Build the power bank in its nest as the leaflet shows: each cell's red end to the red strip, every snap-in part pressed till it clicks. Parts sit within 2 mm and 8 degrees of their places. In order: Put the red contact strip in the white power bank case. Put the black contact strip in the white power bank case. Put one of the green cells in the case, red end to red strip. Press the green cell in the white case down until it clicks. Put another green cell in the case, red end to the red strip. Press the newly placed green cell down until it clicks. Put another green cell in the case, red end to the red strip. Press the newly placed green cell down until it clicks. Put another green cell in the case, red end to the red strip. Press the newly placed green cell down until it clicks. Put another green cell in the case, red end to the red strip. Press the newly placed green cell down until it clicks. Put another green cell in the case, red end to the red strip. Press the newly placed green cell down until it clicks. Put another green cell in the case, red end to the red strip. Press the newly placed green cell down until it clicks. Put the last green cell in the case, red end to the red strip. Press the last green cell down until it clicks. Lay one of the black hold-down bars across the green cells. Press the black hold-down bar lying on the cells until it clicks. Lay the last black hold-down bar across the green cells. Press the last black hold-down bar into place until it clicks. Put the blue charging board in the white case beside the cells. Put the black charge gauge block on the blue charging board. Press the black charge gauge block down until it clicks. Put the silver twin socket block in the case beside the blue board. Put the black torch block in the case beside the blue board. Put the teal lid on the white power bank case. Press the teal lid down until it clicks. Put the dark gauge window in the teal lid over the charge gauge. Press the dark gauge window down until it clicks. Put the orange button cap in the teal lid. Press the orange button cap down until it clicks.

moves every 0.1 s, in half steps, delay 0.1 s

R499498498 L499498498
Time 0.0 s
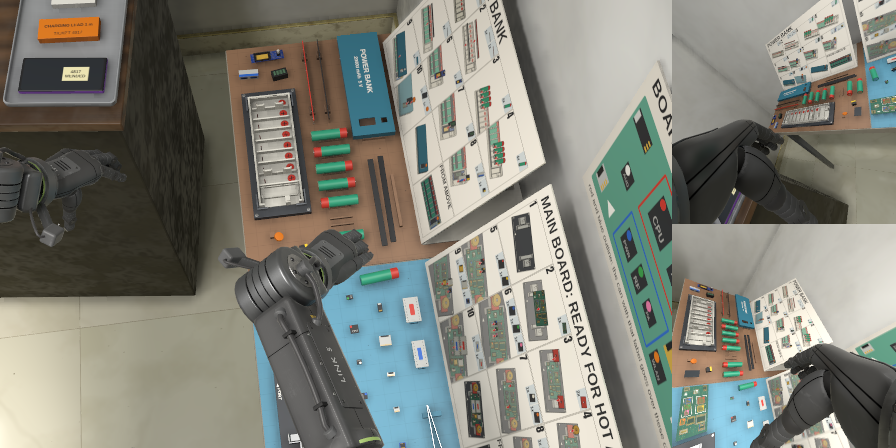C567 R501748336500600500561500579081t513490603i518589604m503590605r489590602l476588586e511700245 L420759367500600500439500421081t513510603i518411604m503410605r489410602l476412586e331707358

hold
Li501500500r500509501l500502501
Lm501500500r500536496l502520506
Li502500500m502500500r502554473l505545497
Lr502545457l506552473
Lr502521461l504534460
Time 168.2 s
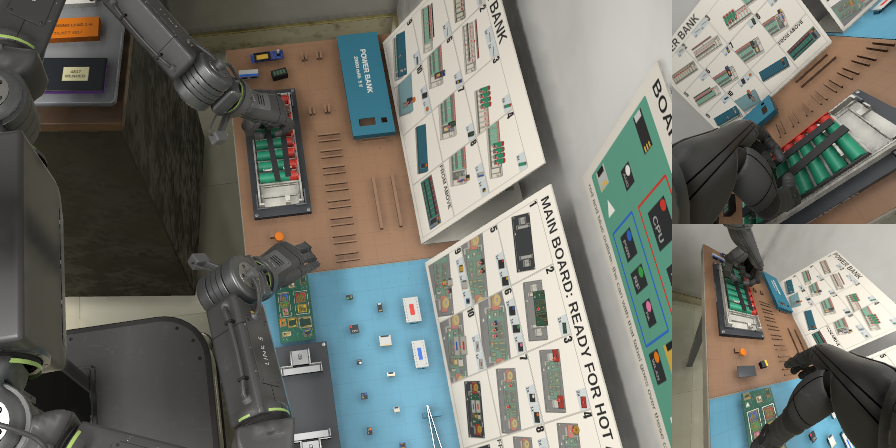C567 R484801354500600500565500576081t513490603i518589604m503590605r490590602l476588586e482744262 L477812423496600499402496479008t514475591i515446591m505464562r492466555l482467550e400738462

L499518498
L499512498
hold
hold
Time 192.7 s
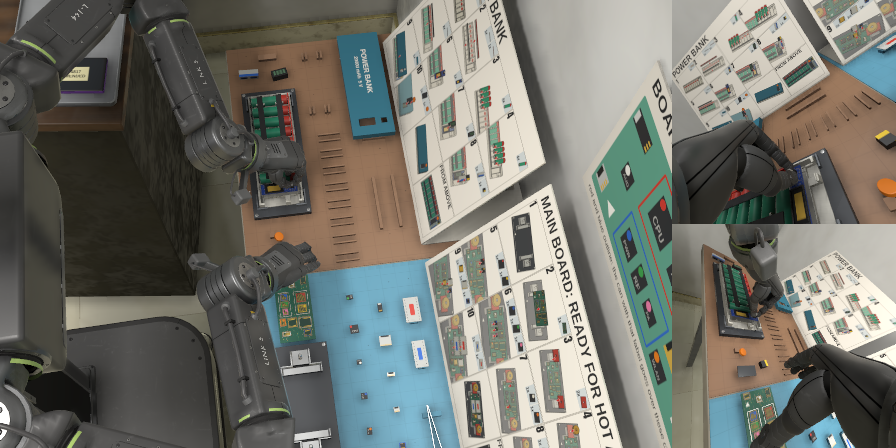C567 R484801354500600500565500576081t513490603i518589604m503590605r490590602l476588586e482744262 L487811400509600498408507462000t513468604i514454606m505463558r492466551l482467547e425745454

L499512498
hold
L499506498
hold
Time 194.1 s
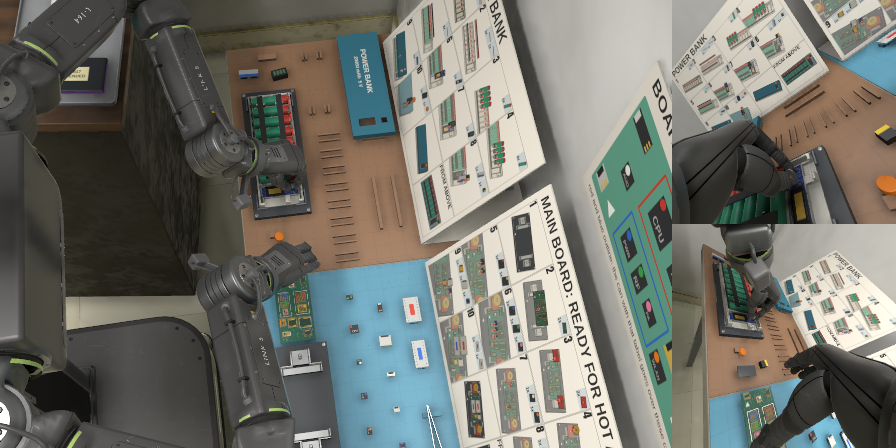C567 R484801354500600500565500576081t513490603i518589604m503590605r490590602l476588586e482744262 L487814400509600499408508461000t513468604i514454606m505463558r492466551l482467547e425747454

hold
hold
L499500498498502501500
L499500498496502502500
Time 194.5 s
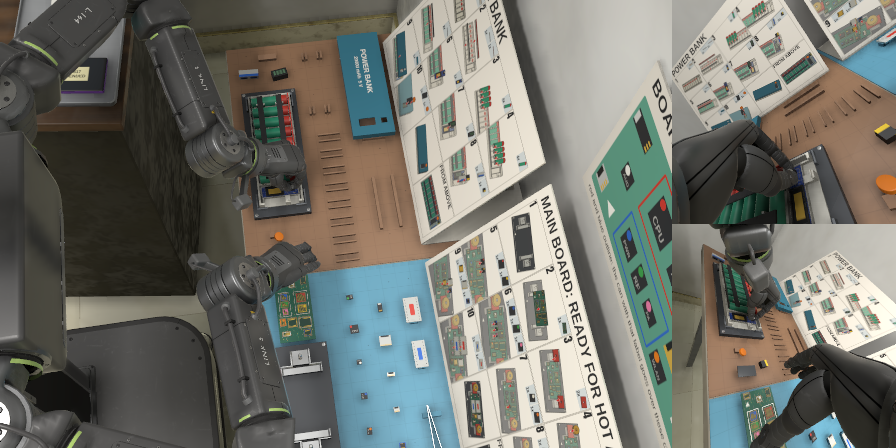C567 R484801354500600500565500576081t513490603i518589604m503590605r490590602l476588586e482744262 L487815400509600499408508462000t513468604i514454606m505463558r492466551l482467547e425747454

L500500500496502502500
Lt501497499i501505498l500499499
L499498498t500499500i500502500l500499500
Lt500501500i500499500l500501500
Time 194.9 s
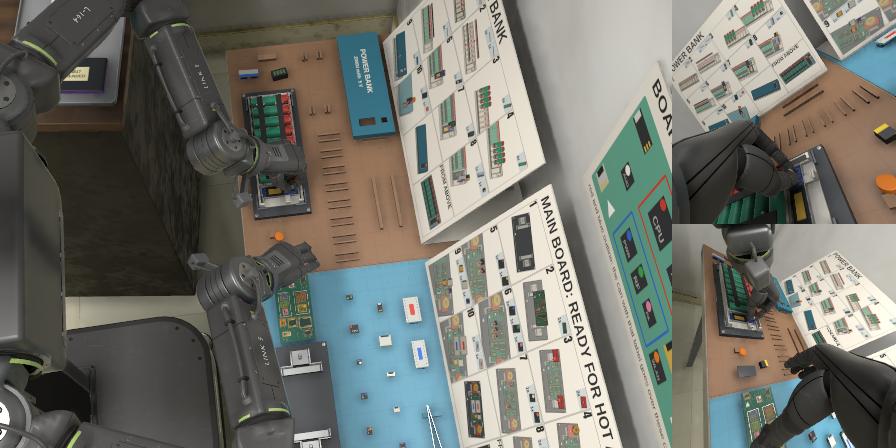C567 R484801354500600500565500576081t513490603i518589604m503590605r490590602l476588586e482744262 L487815400508600498408507462000t513469605i514454606m505463558r492466551l482467546e425747454

Lt500501500i500498500l500501501
Lt500502500i500497500
Lt500502500i500497500
Lt500503500i499496500
Lt500501500i499495501
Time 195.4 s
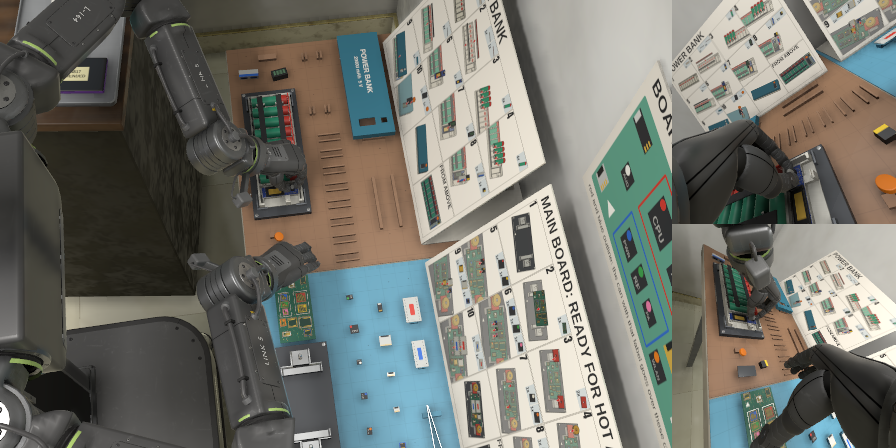C567 R484801354500600500565500576081t513490603i518589604m503590605r490590602l476588586e482744262 L487814400508600497408507462000t513471605i514453606m505463558r492466551l482468547e425747454

Li499494501
Lt500499500
Li499494501
L500500500i499493501
hold
Li499492502
hold
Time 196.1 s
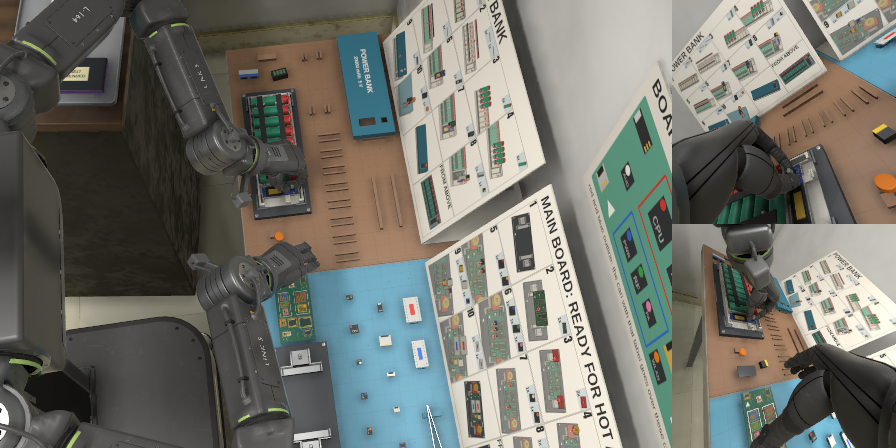C567 R484801354500600500565500576081t513490603i518589604m503590605r490590602l476588586e482744262 L487814400508600497408507462001t513471605i513452605m505463558r492466551l482468547e425747454

Li498492502
Li498491502
L502498499
L500480500
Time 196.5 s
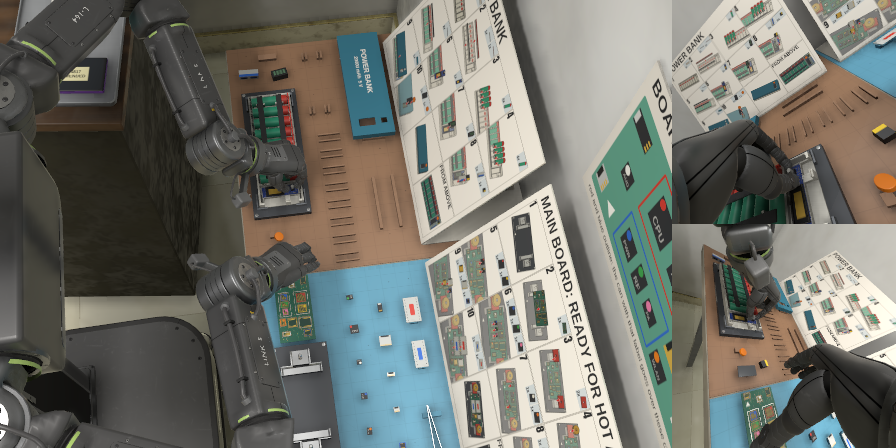C567 R484801354500600500565499576081t513490603i518589604m503590605r490590602l476588586e482744262 L487814400508600497408507462001t513471605i513452606m505463558r492466551l482468547e425747454

L501462502i498490501
L499452512
L494452529t500501500i500498499m500500501r500500501
L489464561501502502500t500507500i500499499m500500502r500500502l501500501
